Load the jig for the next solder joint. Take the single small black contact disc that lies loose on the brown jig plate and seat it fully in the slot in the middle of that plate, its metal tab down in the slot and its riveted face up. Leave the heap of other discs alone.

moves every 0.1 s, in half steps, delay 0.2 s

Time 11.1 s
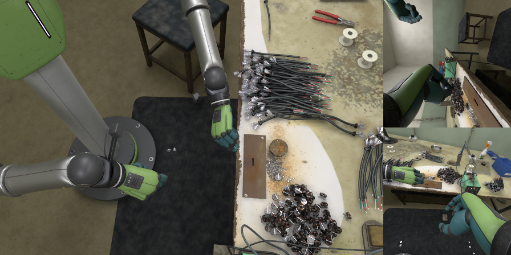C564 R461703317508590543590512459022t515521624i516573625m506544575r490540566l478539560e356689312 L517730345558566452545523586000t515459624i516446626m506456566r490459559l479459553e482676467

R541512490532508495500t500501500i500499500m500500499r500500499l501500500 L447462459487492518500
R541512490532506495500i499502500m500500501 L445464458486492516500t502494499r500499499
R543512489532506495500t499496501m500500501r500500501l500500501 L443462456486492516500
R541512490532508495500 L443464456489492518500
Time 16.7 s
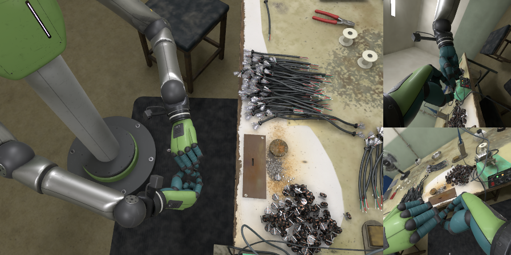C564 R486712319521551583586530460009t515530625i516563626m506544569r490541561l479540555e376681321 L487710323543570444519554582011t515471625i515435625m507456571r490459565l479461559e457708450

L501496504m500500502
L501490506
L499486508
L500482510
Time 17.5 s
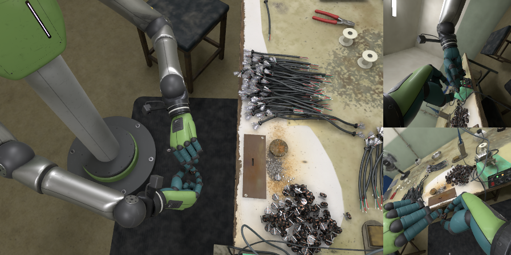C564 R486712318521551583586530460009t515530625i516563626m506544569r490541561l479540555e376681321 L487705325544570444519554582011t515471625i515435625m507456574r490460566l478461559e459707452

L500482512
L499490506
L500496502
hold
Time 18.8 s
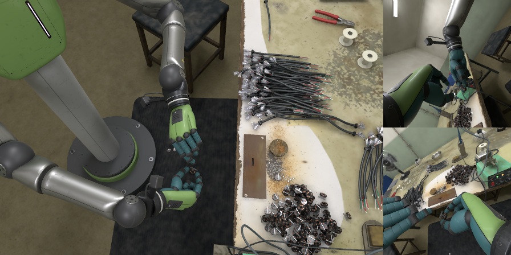C564 R486712318521551583586530459009t515530625i516563626m506544569r490541561l479540555e376681321 L487700328544570444519554582011t515471625i515435625m507456574r490460566l478461559e471696458

R498492498505502505500 L493498505499498494500t500506500i500494500e515478506
R495484497508506511500 L483494507496496488500
R493474495513510516500 L471492510495494479500
R491466495515512522500 L464490514494490471500
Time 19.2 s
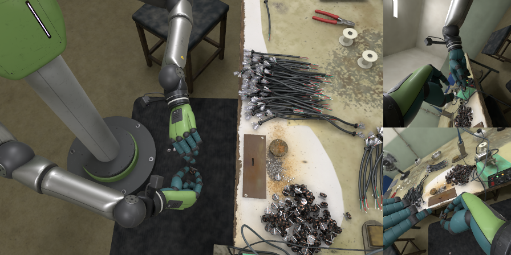C564 R486711318521550584586532459009t515530625i516563626m506544569r490541561l479540555e376680321 L486700329545569444519554582013t515473625i515433625m507456575r490460566l478461559e477687460

R491466495518514526500 L462492514491488469500
R491470497518514526500 L465494509491490469500
R492478499518514526500t501506499m500500499 L470498504491490469500
R490484500518514526500 L474502502491488469500
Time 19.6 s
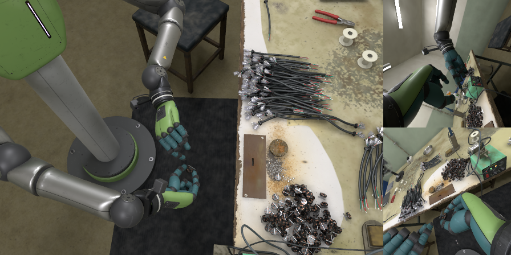C564 R484704318522544587576549457009t515530625i516563626m506544569r490541561l479540555e375677318 L480697332561556444524554581019t515477625i515429625m507456575r490460566l478461559e469697461

R490488500518512526500 L475508498491488467500
R490492501518512526500 L479510495491490467500
R492498503518514526500 L480514491491490467500
R490502503518514526500 L484516488491488467500e427542483
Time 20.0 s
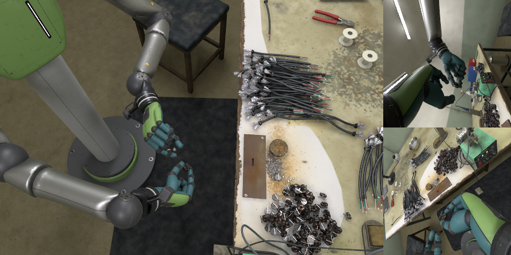C564 R482700318523536590560568458009t515530625i516563626m506544568r490541561l479540555e376674317 L475697332576537447530553579020t515477625i515429625m507456575r490460566l478461559e456708460

R491508505518512524500 L489520483491488469500e428538479
R491514507518514524500 L491526479491490469500
R491516507515512522500 L493528479494490471500
R493516505515510520500 L495526481494492475500
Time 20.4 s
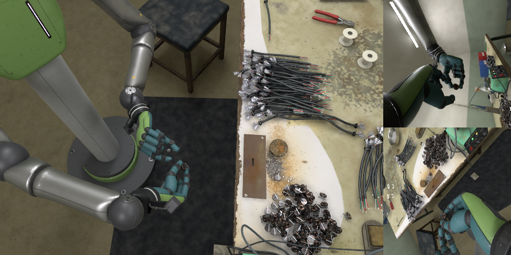C564 R480700318527528592542583463009t515530625i516563626m506544568r490541561l479540555e377673317 L472700330586514452536550579020t515477625i515429625m507456575r490460566l478461559e440718456

R495512505510508515500 L498516484495494481500
R496508503505506509500 L500508490498496486500
L499504496499498494500
hold
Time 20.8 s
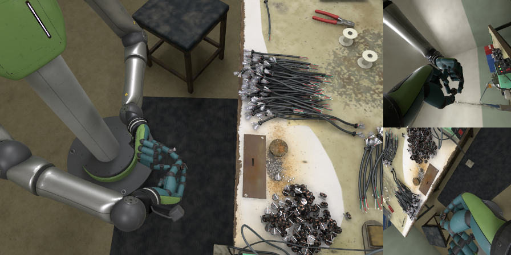C564 R479703320531522593526592469009t515530625i516563626m506544568r490541561l479540555e378673318 L471704326590496457540547579020t515477625i515429625m507456575r490460566l478461559e434720451

hold
hold
L506500499
L512500498498502500500
L518500497496504503500
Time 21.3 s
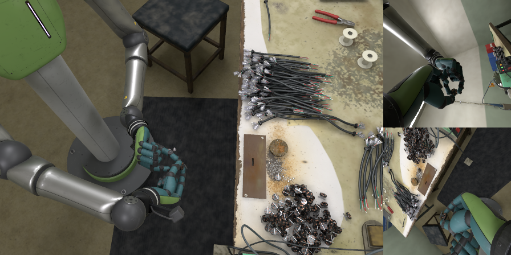C564 R479704320532522592524592470009t515530625i516563626m506544568r490541561l479540555e378673318 L471705325590493458540547579020t515477625i515429625m507456575r490460566l478461559e435720451

L521500495
L521500493
L519498493
L513498494
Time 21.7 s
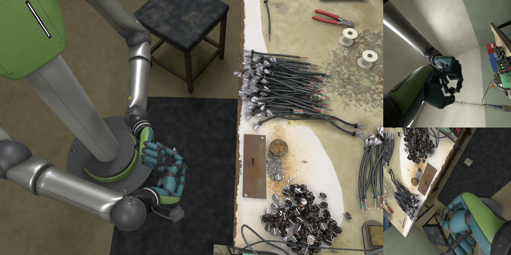C564 R479704320531522592524592470009t515530625i516563626m506544568r490541561l479540555e378673318 L474705325590494456541548577020t515477625i515429625m507456575r490460566l478461559e438719450

L508500497
hold
hold
hold
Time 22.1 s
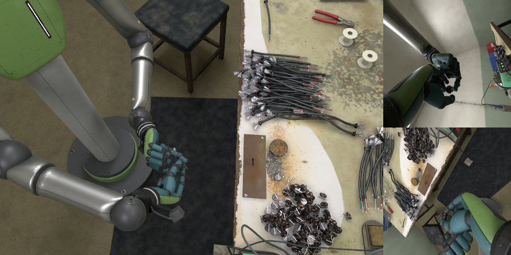C564 R479704320531522592524592470009t515530625i516563626m506544568r490541561l479540555e378673318 L477704323590494456541548577020t515477625i515429625m507456575r490460566l478461559e440718449

Lt500492500i500505500
hold
Lt500493500i500505500
Lt500494500i500505500
Lt500499499i500505500
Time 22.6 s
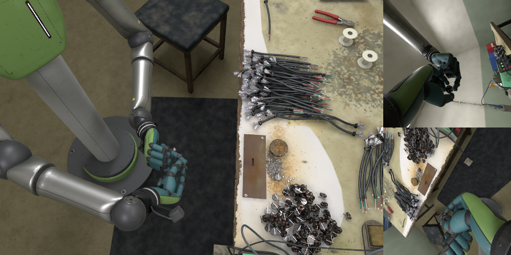C564 R479704320531522592524592470009t515530625i516563626m506544568r490541561l479540555e378673318 L477705323590494456541548577011t515471625i515433626m507456575r490460566l478461559e440718449

Lt500498499i500502500
Lt500493498i500505498m500500498r500500499l501500499
Lm500500497r500500497l501499498
Lm500500497l501500497
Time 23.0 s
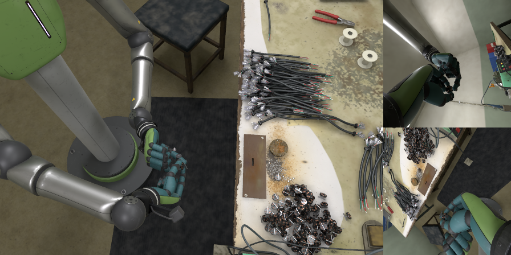C564 R479704320531522592524592470009t515530625i516563626m506544568r490541561l479540555e378673318 L477705324590494456541548577009t515470625i515435626m507456575r490460566l478461559e440718449

Lm500500497r500500497l500500498
Li501505499m500500497l500500498
Lr499499498
hold
Rt500503499i500497499
Rt499500500i500499500
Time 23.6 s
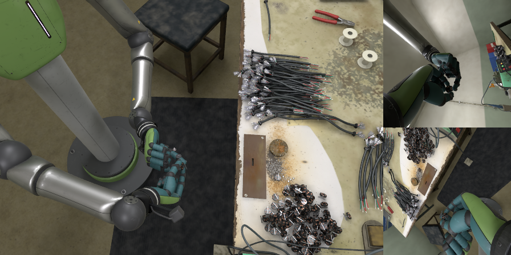C564 R478704320531522592524592470009t515530625i516563626m506544568r490541561l479540555e378673318 L477705323590494456541548577008t515469625i515436625m507456569r490459561l479460555e440718449

Rt500499500i500501500
Rt500499500i500502500
Rt501498500i500503500
Rt501497500i500503500
Rt500493500i499507500m500500502r500500502l500500502
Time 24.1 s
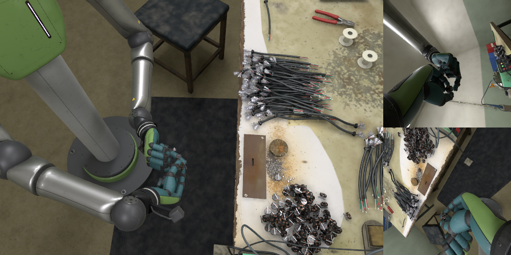C564 R478704320532522592524592470011t515528625i516564626m506544568r490541561l479540555e378673318 L477704323590494456541548577008t515469625i515435625m507456569r490459561l479460555e440718449

Rt500495499m500499503
Ri500504499m500499504r500500502
Ri500501499r500500502l500500502
Rt500501500m500500502r500500502
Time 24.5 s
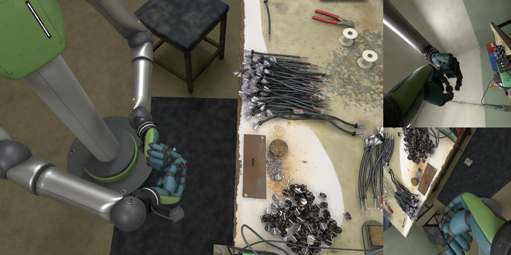C564 R479704320531522592524592470020t515523625i515571626m506544570r490541563l478540557e378673318 L477704323590494456541548577008t515469625i515435625m507456569r490459561l479460555e440718449

Rt500501500m500501502r500500502
Ri500499500l500499501
Ri500499500
hold
Rl501500501
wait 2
R497500496
R497498490
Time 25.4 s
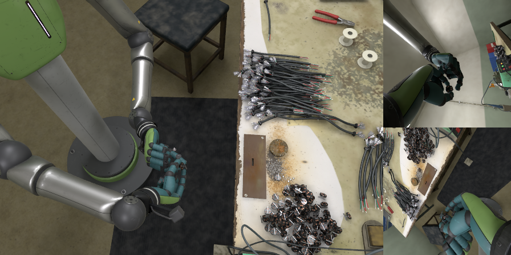C564 R479704320531522592524592470020t515523624i515571625m506544574r490541566l479539560e378673318 L477705323590494456541548577008t515469625i515435625m507456569r490459561l479460555e440718449

R493496483
R492494475
R491492469
R492492471
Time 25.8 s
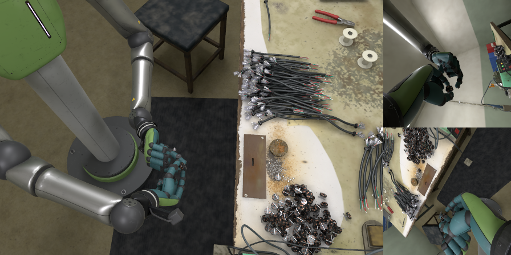C564 R478703318531522592524592470020t515523624i515571625m506544574r490541566l479539560e378672317 L477705323590494456541548577008t515469625i515435625m507456569r490459561l479460555e440718449

R493496481
hold
hold
hold
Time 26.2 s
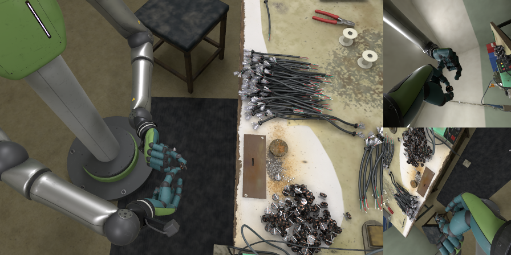C564 R476702312532522592524592470020t515523624i515571625m506544574r490541566l479539560e378669316 L477705323590494456541548577008t515469625i515435625m507456569r490459561l479460555e440718449

R496500501 L496506503497500505500
R492498499 L495512507494496511500
R488498498 L505516509491490520500
R484496498 L522518509488486526500
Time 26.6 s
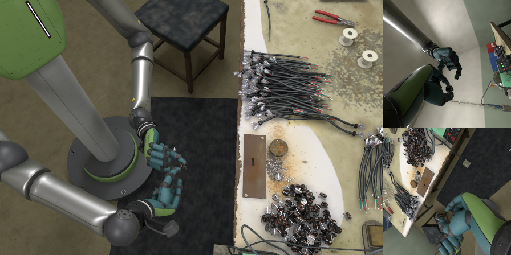C564 R476702312531522592524592470020t515523624i515571625m506544574r490541566l479539560e378670316 L477705324590495456540550577008t515469625i515435625m507456569r490459561l479460555e440718449

R482496499 L532518509486484530500
R482496499 L532518509484484531500
R482496499 L532518509484484531500
R482496499 L532516509484484531500e496500484
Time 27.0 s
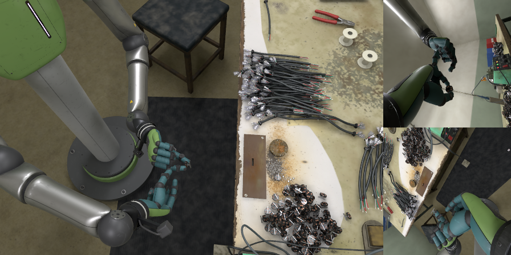C564 R472701312532522592524592470020t515523624i515571625m506544574r490541566l479539560e374673314 L481709326593508465523562575008t515469625i515435625m507456569r490459561l479460555e434720447

R482496499 L534516509486486530500e510496486
R484496498 L536516509486486528500e516494487
R484496500 L534514509484484531500t501495499m500500499e506496483
R482496499 L534514511486484530500e506496483
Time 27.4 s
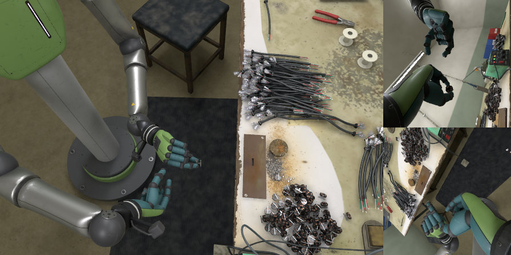C564 R468700312532522592524592470020t515523624i515571625m506544574r490541566l479539560e369676312 L488714328593526473499573569008t515469625i515435625m507456569r490459561l479460555e433721443

R482496499 L534516511486484530500e512494484
R484496498e482502489 L536516511486484530500e510494484
R482496499 L536516511484484531500e516492485
R482496499 L536516509484484531500e518492485
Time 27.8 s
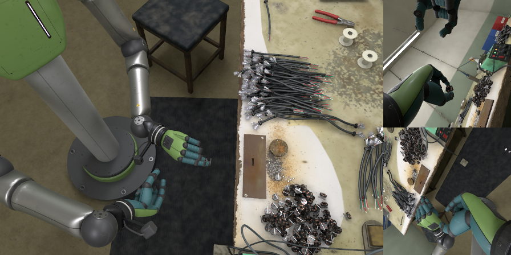C564 R464699312532522592524592470020t515523624i515571625m506544574r490541566l479539560e365678310 L495718331587544480475577559008t515469625i515435625m507456568r490459561l479460555e435720440

R482496499 L540516510484484531500e516492485
R484496498 L538518510486484530500e522488487
R482496499 L538518512486484530500e520490487
R482496499 L540518512484486531500
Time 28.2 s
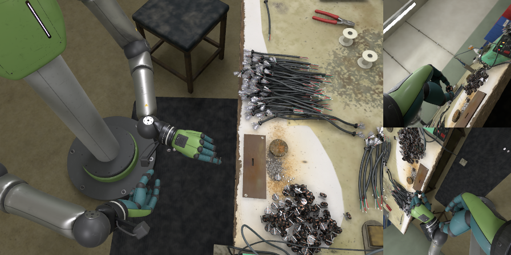C564 R461698311532522592524592470020t515523624i515571625m506544574r490541566l479539560e361679308 L503722333577561483451574546008t516469625i515435625m507456568r490459561l479460555e438718437

R482496499502500500500 L538516510484484531500
R484496498 L538518510486484530500e516490483
R484496498 L538516510486486530500e529484492
R482496499 L541518514484484531500e525486490
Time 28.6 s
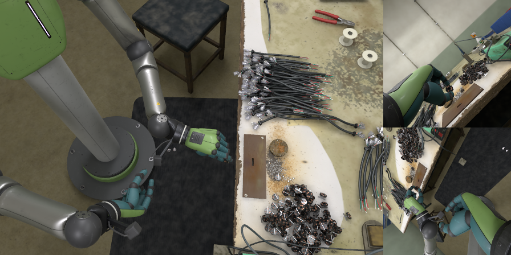C564 R457697311532522592524592470020t515523624i515571625m506544574r490541566l479539560e357681307 L511727336563576484430565531008t516469625i515435625m507456568r490459561l479460555e441716434

R482496499 L536518513484484531500
R482496499 L536520511486486530500
R484496500 L538518510486486530500
R484496500 L538520512484484531500
